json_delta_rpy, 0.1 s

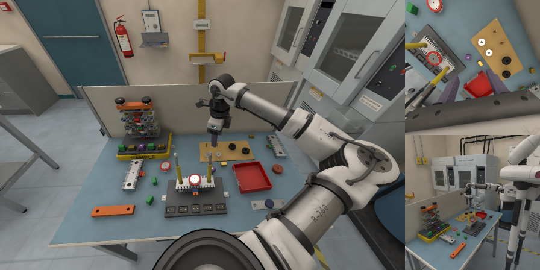R 688 -10 217, 1 0 -100, 96 -27 1, 62. Base. Camera 252 8 645, 72 7 -69, 9 -100 0

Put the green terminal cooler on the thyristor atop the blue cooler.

{"arm": {"position": {"x": 9.6, "y": -5.9, "z": -7.1}, "rotation": {"roll": 0.0, "pitch": 0.1, "yaw": 8.4}}}
